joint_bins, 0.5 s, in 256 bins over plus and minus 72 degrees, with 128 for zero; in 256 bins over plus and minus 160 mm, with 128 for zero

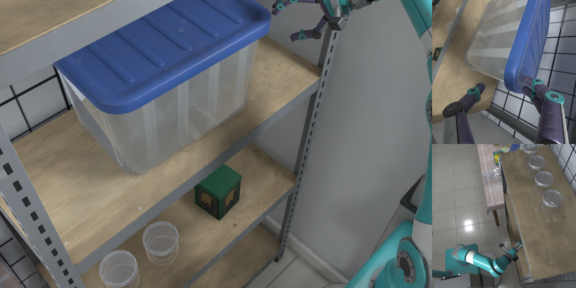R joints 124 16 62 23 97 -99, -33 -453 248, 49 -67 -56, 33 -45 83, 58, tips 0 -37 122, 10 35 124, -10 35 124. Torso joints 533. Camera 603 -9 785, -45 -46 -77, -71 70 1

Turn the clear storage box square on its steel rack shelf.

139 111 148 127 137 114 193 128 128 128 128 130 128 128 130 128 128
